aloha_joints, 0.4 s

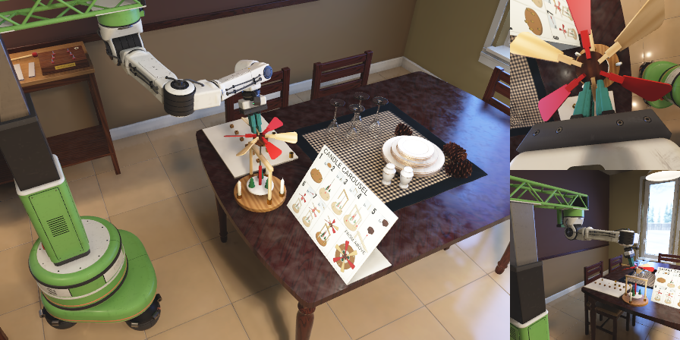R joints 87 86 -95 104 -112 93 111, 690 -310 304, -1 -30 -95, -100 5 0, 11. Torso joints 550. Base. Camera 30 -1498 1264, 37 67 -65, 88 -48 0
[1.513, 1.495, -1.655, 1.821, -1.953, 1.615, 1.940, 0.12, 0.550, 0.000, 0.000, 0.000]

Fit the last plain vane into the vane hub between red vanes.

[1.514, 1.493, -1.655, 1.819, -1.951, 1.612, 1.937, 0.27, 0.550, 0.000, 0.000, 0.000]
